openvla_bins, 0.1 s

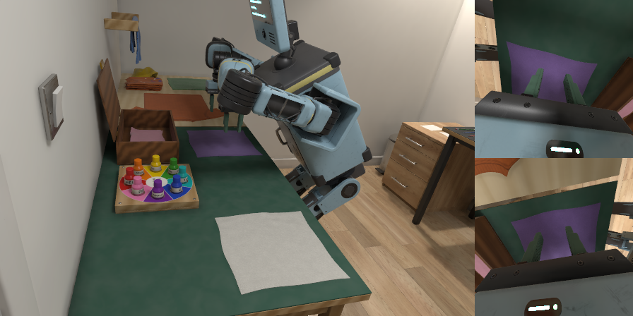R -85 -214 1402, -10 89 44, 95 -5 31, 45. L -19 -110 1213, -10 89 45, -95 4 -30, 41. Base. Camera 551, 11 -89 -44

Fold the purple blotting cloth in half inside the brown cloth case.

127 136 132 128 128 129 119 127 137 133 128 128 128 117 128 128 128
